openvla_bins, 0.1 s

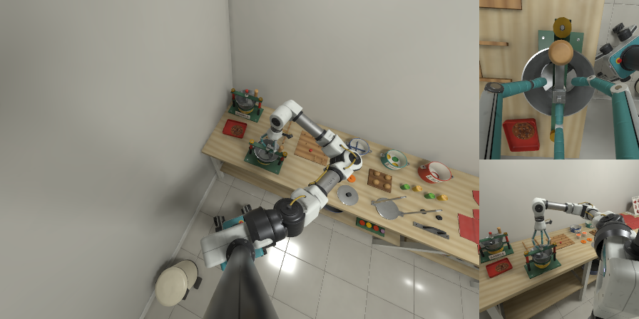R 190 -79 1003, 1 40 92, -77 58 -25, 50, tips 0 -32 199, 27 16 200, -27 16 200. Camera 1891, 0 -40 -92

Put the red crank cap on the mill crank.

128 125 121 128 128 128 74 128 128 128 129 128 128 128 128 128
